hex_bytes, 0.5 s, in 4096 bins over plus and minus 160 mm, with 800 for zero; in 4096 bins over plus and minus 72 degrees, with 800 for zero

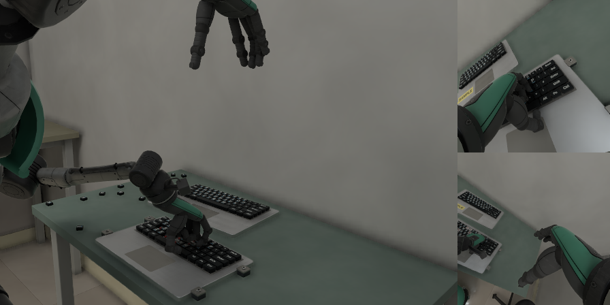R -9 46 745, 0 100 0, 72 0 69, 96, tips 15 -12 123, 21 106 124, 4 106 125, -13 107 122, -28 104 102. L -79 481 900, 1 98 -18, -71 -12 -69, 29, tips 16 -16 107, 16 -77 106, 6 -43 74, -10 -41 66, -22 -39 59. Base. Camera 500, 1 26 96, 100 -2 0

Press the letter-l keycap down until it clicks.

8008008008008008000008008008008008008008008008008008008008008008007EA8018BB7F4807804B228008008008037F5813800800800800800800800800800800800800
